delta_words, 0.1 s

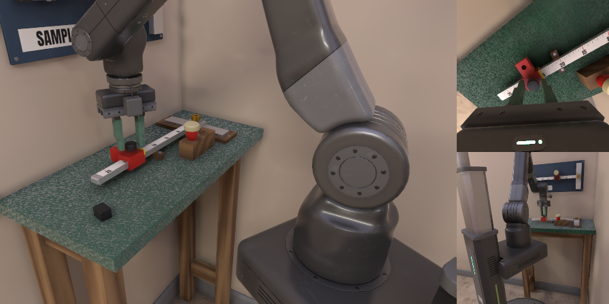R -201 323 666, 0 100 0, 81 0 59, 34. Base. Camera 1241, 2 45 89, 100 -5 0

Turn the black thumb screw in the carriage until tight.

R near 1 ccw 29 B500500500
